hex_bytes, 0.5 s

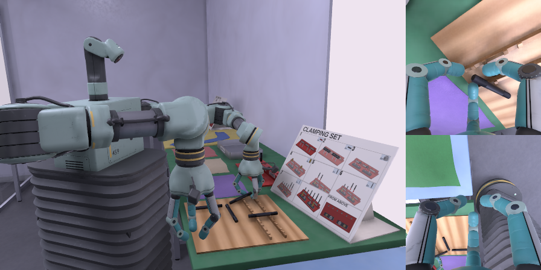R -30 326 578, 1 100 0, -91 1 41, 25, tips 0 -21 147, 18 11 147, -18 10 147. L 169 468 1075, 0 100 0, 17 0 -99, 31, tips 0 23 133, 20 -12 133, -20 -12 133. Base. Camera 486, -1 20 98, 100 3 0

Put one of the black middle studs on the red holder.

800800800800800800D158008008008008008008008008007AC8047DE8E089E69DC8B800800800800800800800800800800800800
